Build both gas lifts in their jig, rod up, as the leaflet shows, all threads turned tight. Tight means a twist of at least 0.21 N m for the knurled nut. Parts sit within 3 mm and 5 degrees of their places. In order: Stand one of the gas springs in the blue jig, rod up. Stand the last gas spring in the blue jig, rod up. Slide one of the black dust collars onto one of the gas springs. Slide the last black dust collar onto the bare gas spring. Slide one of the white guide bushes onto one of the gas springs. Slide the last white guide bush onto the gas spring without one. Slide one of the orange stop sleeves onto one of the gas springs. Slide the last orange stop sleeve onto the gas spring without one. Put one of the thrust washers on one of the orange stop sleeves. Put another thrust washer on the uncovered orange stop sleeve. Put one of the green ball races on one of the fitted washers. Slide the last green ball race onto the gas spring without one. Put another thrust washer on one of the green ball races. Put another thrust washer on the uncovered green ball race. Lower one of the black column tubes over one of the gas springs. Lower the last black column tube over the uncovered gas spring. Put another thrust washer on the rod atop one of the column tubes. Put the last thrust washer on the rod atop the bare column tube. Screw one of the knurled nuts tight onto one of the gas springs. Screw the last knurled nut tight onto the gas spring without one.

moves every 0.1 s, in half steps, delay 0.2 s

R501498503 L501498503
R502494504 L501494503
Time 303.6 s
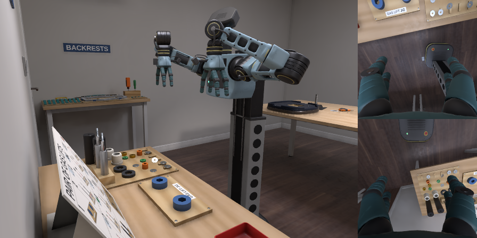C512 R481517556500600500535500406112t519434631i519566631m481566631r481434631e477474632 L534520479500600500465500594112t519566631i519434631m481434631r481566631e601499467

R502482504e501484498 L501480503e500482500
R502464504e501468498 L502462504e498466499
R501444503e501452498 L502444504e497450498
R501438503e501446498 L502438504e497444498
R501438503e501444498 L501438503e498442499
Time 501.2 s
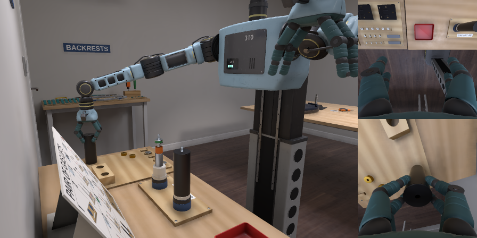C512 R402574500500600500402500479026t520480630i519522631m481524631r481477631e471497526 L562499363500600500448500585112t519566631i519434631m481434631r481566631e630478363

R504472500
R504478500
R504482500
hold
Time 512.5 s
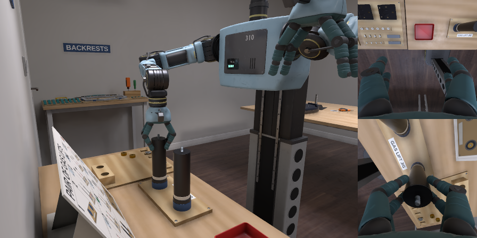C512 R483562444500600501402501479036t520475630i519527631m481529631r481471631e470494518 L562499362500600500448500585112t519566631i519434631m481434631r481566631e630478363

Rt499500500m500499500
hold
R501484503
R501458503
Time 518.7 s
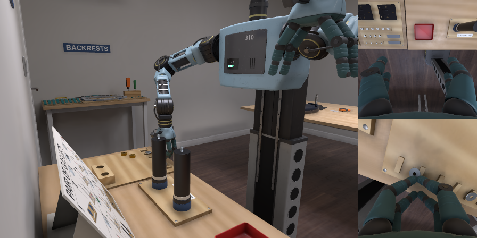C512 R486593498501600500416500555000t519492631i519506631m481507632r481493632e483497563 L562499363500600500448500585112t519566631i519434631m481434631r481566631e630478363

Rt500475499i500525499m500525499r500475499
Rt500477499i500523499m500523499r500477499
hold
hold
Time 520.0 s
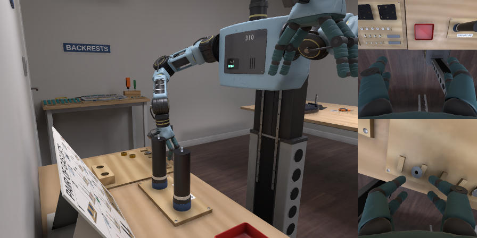C512 R487592498513599503424508564042t519471631i519529631m481529631r481471631e482497562 L562499363500600500448500585112t519566631i519434631m481434631r481566631e630478363

Rt500499501i500502501m500502501r500498501
Rt500498501m500503501
hold
hold
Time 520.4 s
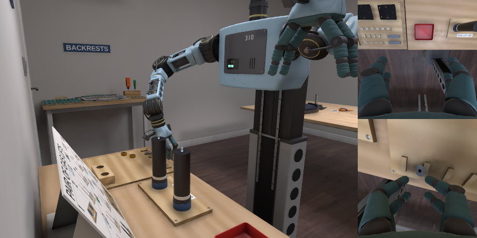C512 R488591496526596502433517572029t519477630i519522630m481522630r481478630e481498560 L562499363500600500448500585112t519566631i519434631m481434631r481566631e630478363

hold
R501510503
R501518503
R502522501
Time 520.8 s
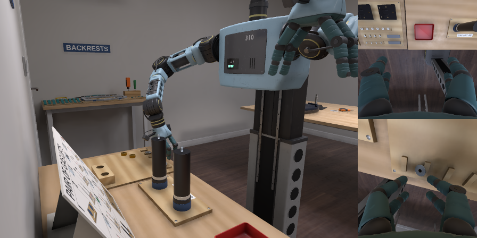C512 R488591496527596502433517573037t519474631i519526631m481526631r481474631e481498560 L562499363500600500448500585112t519566631i519434631m481434631r481566631e630478363

R503518499
R506510494
R509504489
R512502484
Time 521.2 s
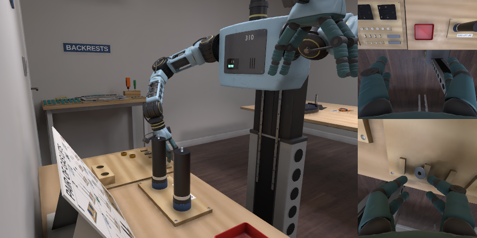C512 R488594496527596502433517572037t519474631i519526631m481526631r481474631e481499559 L562499363500600500448500585112t519566631i519434631m481434631r481566631e630478363

R513500482
R514500480
R514500480i500497499
R510500483498500499500i500494499
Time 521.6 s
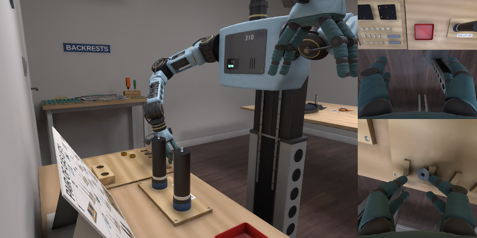C512 R489594494527596502433517573041t519474631i519531632m481526631r481474631e480500558 L562499363500600500448500585112t519566631i519434631m481434631r481566631e630478363

R507498488i500490499
R505492491i500486498
R503486495497496501500i500483498
R502486497497478505500i500480497
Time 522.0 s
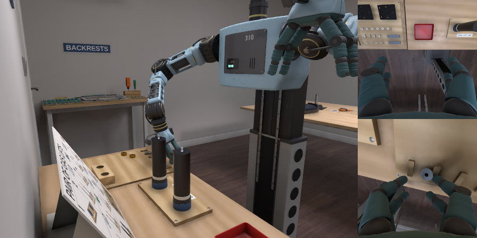C512 R491594492527596503434516573048t519474631i519537632m481526631r481474631e480501556 L562499363500600500448500585112t519566631i519434631m481434631r481566631e630478363

R500486500496454511500i500478497
R496494507493424519500i500493499e492490490
R489498514490404524500i500504501
R483506518485390526500i500507501
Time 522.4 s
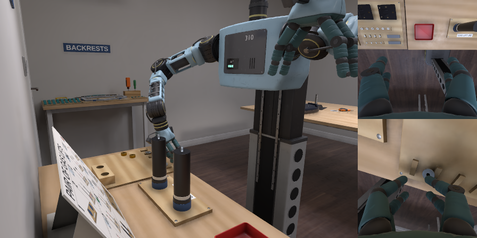C512 R490592492523597505424515563030t519474631i519520630m481526631r481474631e480501556 L562499362500600500448500585112t519566631i519434631m481434631r481566631e630478363

R475512518483388525500
R475516515482400519500
R480516511484418516500
R486510508489448510500
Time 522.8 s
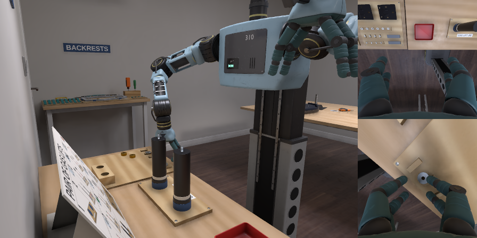C512 R487593494506600505401506510036t519474631i519525631m481526631r481474631e479499556 L562499363500600500448500585112t519566631i519434631m481434631r481566631e630478363

hold
R498502503
hold
hold
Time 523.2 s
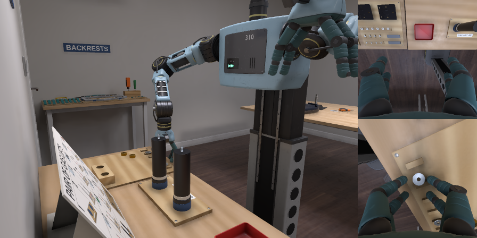C512 R485595495500600500402500480036t519474631i519526631m481526631r481474631e480498559 L562499363500600500448500585112t519566631i519434631m481434631r481566631e630478363

hold
R506492501504516498500
R508484502508534495500
R513476501511556490500e493496491
R515472502514572488500e492494490
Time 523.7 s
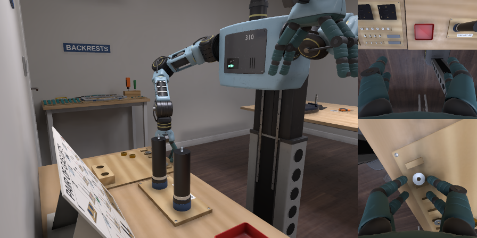C512 R485595495500600501401501484036t519474631i519526631m481526631r481474631e481498559 L562499363500600500448500585112t519566631i519434631m481434631r481566631e630478363

R515474502515584483500
R512478503514588480500
R508488502512590479500
R505498503510588478500
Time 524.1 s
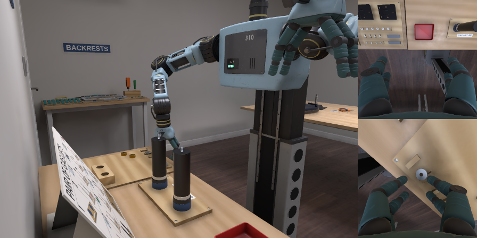C512 R487591496509599506403507523036t519474631i519526631m481526631r481474631e480497558 L562499363500600500448500585112t519566631i519434631m481434631r481566631e630478363

R502504504507578481500
R500506504503562483500
R500504504502540489500
R499502502
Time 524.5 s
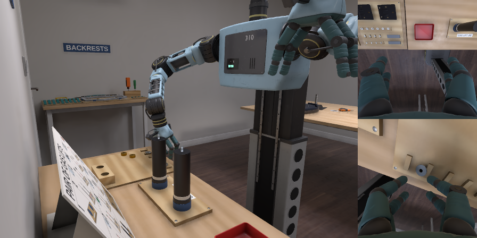C512 R488590496522598505422514561036t519474631i519526631m481526631r481474631e480498559 L562499363500600500448500585112t519566631i519434631m481434631r481566631e630478363

hold
hold
hold
hold
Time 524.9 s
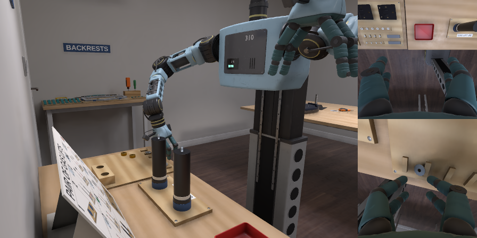C512 R488591496527596501434517574036t519474631i519526631m481526631r481474631e481498560 L562499363500600500448500585112t519566631i519434631m481434631r481566631e630478363

hold
R502510501
R503518499
R503522499
R504518498
R507510492
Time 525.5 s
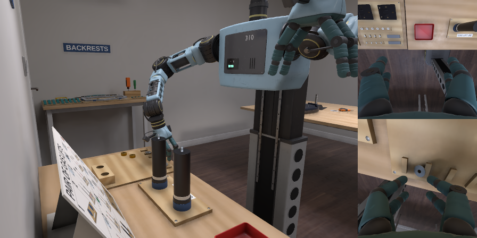C512 R488592496527596501434517573036t519474631i519526631m481526631r481474631e481499560 L562499363500600500448500585112t519566631i519434631m481434631r481566631e630478363

R511504486
R515502479
R517500475
Ri500496500
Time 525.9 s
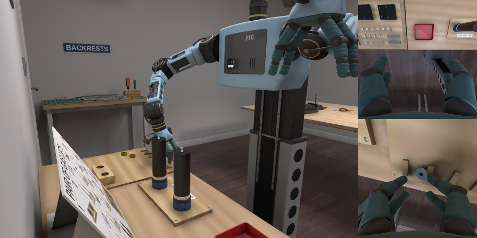C512 R489594494527596502434517574039t519474631i519529631m481526631r481474631e481500558 L562499363500600500448500585112t519566631i519434631m481434631r481566631e630478363

R509500484i500492500
R504494489i500488500
R502490492497494498500i500485499e495492497
R500488500498476503500i500492499
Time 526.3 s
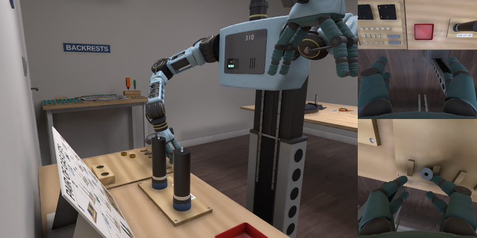C512 R491594492526597502435516574047t519474631i519536632m481526631r481474631e480501556 L562499363500600500448500585112t519566631i519434631m481434631r481566631e630478363

R499488506496454511500i500499500
R495494513493426519500i500502500
R488500516490404524500
R483506518486390527500i500502500
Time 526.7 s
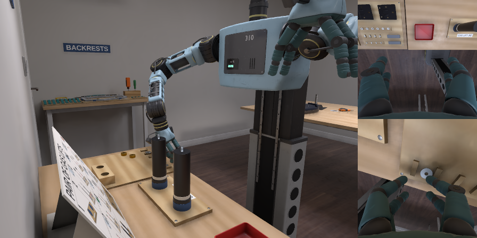C512 R490592492523597504424515563035t519474631i519524631m481526631r481474631e479500556 L562499362500600500448500585112t519566631i519434631m481434631r481566631e630478363

R478512517483386525500e501486510
R476516516483400520500
R478516513485418514500
R485512510489448510500
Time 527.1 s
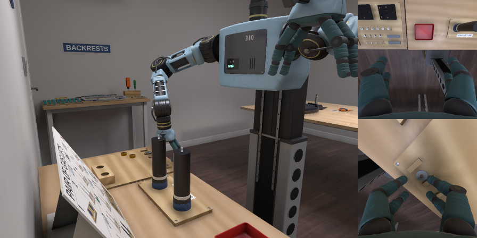C512 R487593494506600505401506510037t519474631i519526631m481526631r481474631e479499556 L562499362500600500448500585112t519566631i519434631m481434631r481566631e630478363

R491506504492472505500
hold
hold
hold
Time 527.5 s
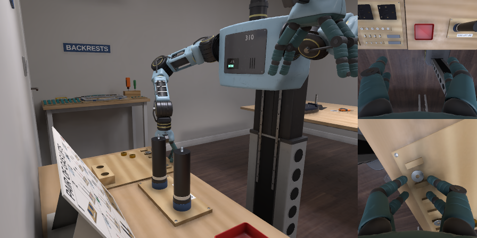C512 R485595495500600500402500481037t519474631i519527631m481526631r481474631e480497558 L562499363500600500448500585112t519566631i519434631m481434631r481566631e630478363

hold
R501496503500494500500
R499494502500484500500
R496490502500474500500
R495488501500464500500
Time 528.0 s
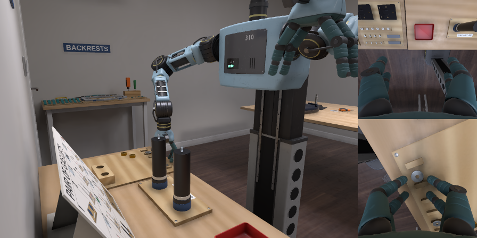C512 R484595495500600500402500478037t519474631i519527631m481526631r481474631e480497559 L562499363500600500448500585112t519566631i519434631m481434631r481566631e630478363

R495488501500460500500
R495490501500458500500
R496502500500466500500
R497512501500474500500
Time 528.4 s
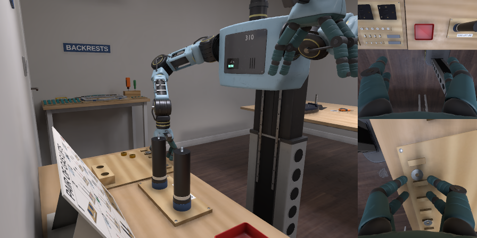C512 R483594495500600500408500460037t519474631i519527631m481526631r481474631e480496559 L562499363500600500448500585112t519566631i519434631m481434631r481566631e630478363

R499514502
R499510502
hold
hold
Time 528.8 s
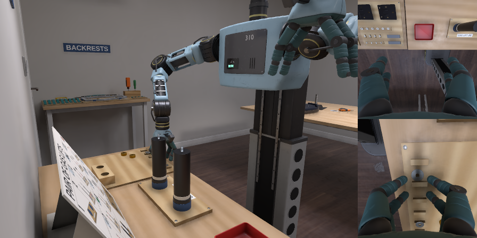C512 R483595495500600500415500448037t519474631i519527631m481526631r481474631e479496558 L562499363500600500448500585112t519566631i519434631m481434631r481566631e630478363

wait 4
R503500499
hold
hold
hold
R501508503t500501500i500499500m500499500r500501500
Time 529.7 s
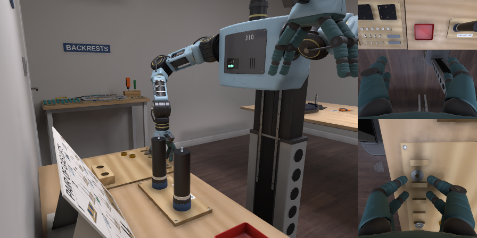C512 R483595495500600500415500448037t519474631i519527631m481526631r481474631e479497558 L562499363500600500448500585112t519566631i519434631m481434631r481566631e630478363

R501516503t500504499i500494499m500494499r500507499
R501520503t500501500i500499500m500499500r500501500
R501516503t500505499i500493499m500493499r500507499
R501510503t500499500i500501500m500501500r500498500
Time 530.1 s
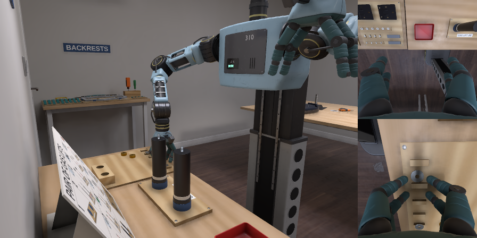C512 R483596495500600500415500448035t519475631i519525631m481525631r481475631e479497558 L562499363500600500448500585112t519566631i519434631m481434631r481566631e630478363

Rt500499500
hold
hold
Rm500502501r500498501
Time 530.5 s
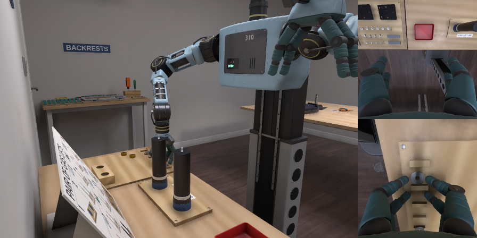C512 R483598495500600500415500448031t519476631i519523631m481523630r481478631e479498557 L562499363500600500448500585112t519566631i519434631m481434631r481566631e630478363

Rr500498501
Rt500504501i500496501m500496501r500504501
Rt500504500r500504500
Rt500505500i500496500m500495500r500505500
Rt500505500i500494500m500494500r500506500
R501502503500500500500t500505500i500494500m500494500r500505500
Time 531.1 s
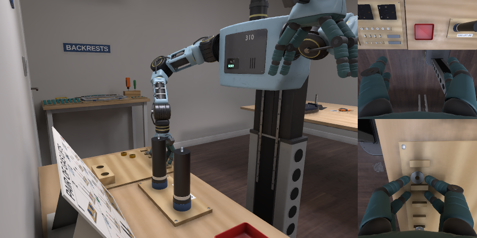C512 R483598495500600500415500448028t519478631i519522631m481522631r481478631e479498557 L562499363500600500448500585112t519566631i519434631m481434631r481566631e630478363

Rt500505500m500494500r500505500
Rt500505500i500495500m500494500r500505500
Rt500505500i500494500m500494500r500505500
Rt500505500m500494500r500505500
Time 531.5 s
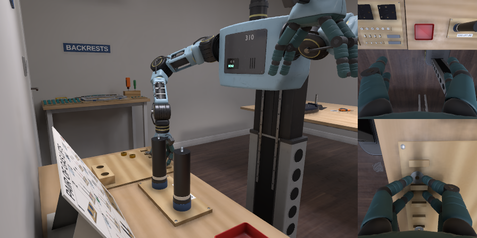C512 R483598495500600500415500447015t519485631i519516631m481518632r481485631e479498557 L562499363500600500448500585112t519566631i519434631m481434631r481566631e630478363

Rt500505500i500494500m500494500r500505500
Rt500501500i500499500m500494500r500505500
Rt500500499m500494499r500505500
Rt500502499i500497499
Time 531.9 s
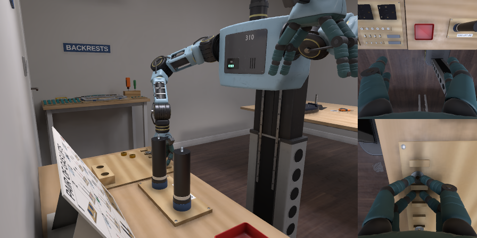C512 R483598495500600500415500447009t519488632i519513632m481512632r481490631e479498557 L562499363500600500448500585112t519566631i519434631m481434631r481566631e630478363

Rt500507498i500490497m500494497r500506497
Rt500511496i500485494m500489494r500511494
Rt500514494i500480491m500485492r500514491
Rr500513492
Rr500513493
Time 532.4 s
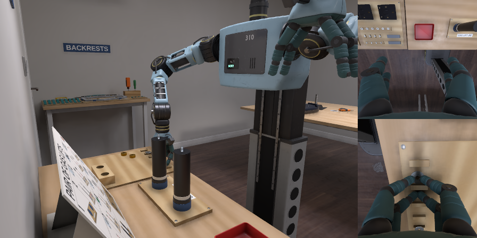C512 R483598495500600500415500448009t519488632i519513632m481507631r481494631e479498557 L562499363500600500448500585112t519566631i519434631m481434631r481566631e630478363

hold
hold
R501500503
R501494503
R501486503
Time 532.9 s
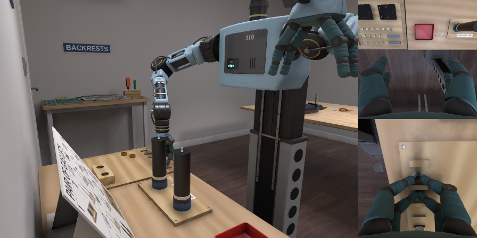C512 R483598495500600499415500448009t518488631i519513632m481506630r481495630e479498557 L562499363500600500448500585112t519566631i519434631m481434631r481566631e630478363

R502480501
R502480501
R502486501
hold
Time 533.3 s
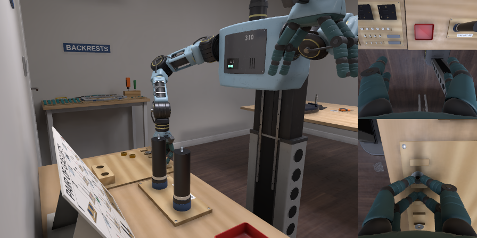C512 R483596495500600500415500448008t518489631i519513632m481506630r481495630e479497558 L562499363500600500448500585112t519566631i519434631m481434631r481566631e630478363

hold
hold
R505476484
R509452466e487488483
R513420443e479478473
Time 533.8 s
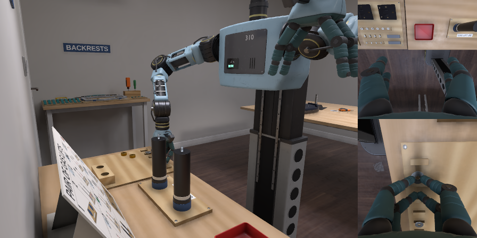C512 R483595495500600500415500447008t518489631i519513632m481506630r481495630e480497558 L562499363500600500448500585112t519566631i519434631m481434631r481566631e630478363

R518400427
R518386418
R520382414
R520380412
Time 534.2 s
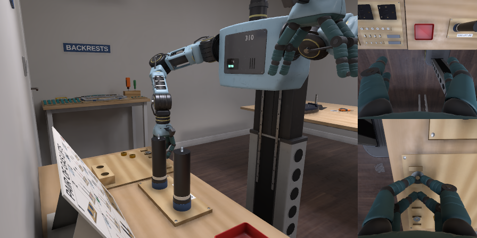C512 R484585488500600500415500448008t518489631i519513632m481506630r481495630e477494555 L562499363500600500448500585112t519566631i519434631m481434631r481566631e630478363

R521380413
R522380408
R524384405e473464408
R525400394
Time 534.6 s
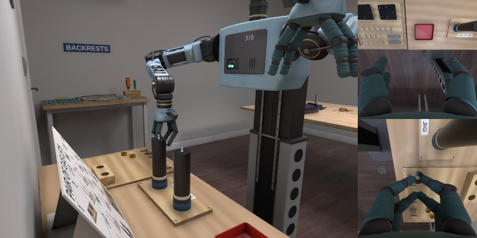C512 R487566474500600500415500448008t518489631i519513632m481506630r481495630e472490546 L562499363500600500448500585112t519566631i519434631m481434631r481566631e630478363

R528418382
R531446369
R533470362
R533494357e522500353
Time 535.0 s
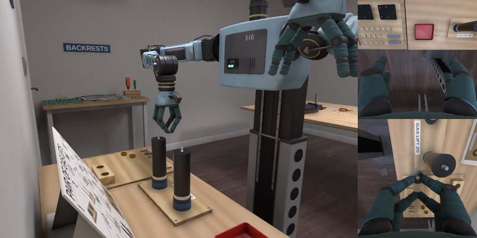C512 R490549457500600500415500447008t518489631i519513632m481506630r481495630e469486530 L562499363500600500448500585112t519566631i519434631m481434631r481566631e630478363

R532506359
R529512376
R524512400
R516510437
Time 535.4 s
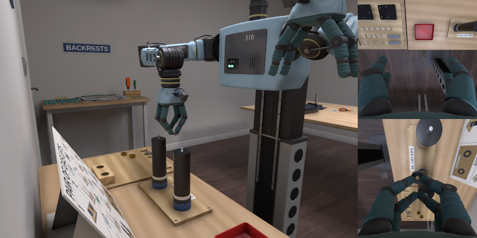C512 R495546435500600501415501448008t518489631i519513632m481506630r481495630e471485507 L562499362500600500448500585112t519566631i519434631m481434631r481566631e630478363

R507506469
hold
hold
hold
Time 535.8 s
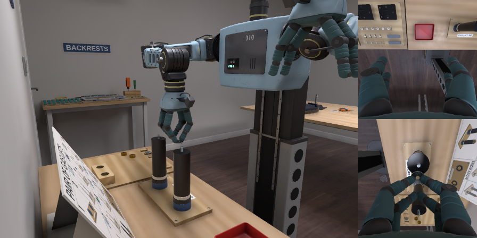C512 R498548422500600501415501448008t518489631i519513632m481506630r481495630e476486494 L562499362500600500448500585112t519566631i519434631m481434631r481566631e630478363

hold
hold
hold
hold
